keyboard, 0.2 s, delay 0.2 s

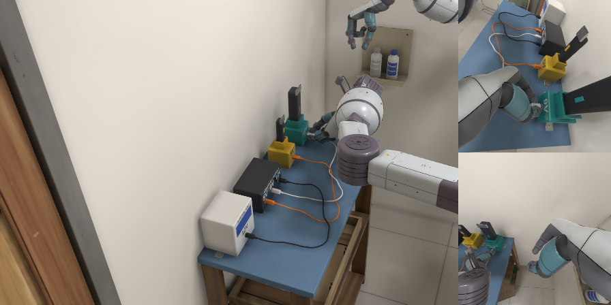R 380 937 1800, -13 91 -40, -77 16 62, 10, tips 22 37 153, 23 79 155, 9 55 92. L 191 1188 1620, -63 62 47, 25 -41 88, 0, tips 22 -44 152, 24 -72 155, 9 -55 79. Base. Camera 1233, -6 61 79, 100 10 0

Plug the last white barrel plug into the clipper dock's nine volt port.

L> a2 w2 thumb 1 -4 -2 index 1 3 -2
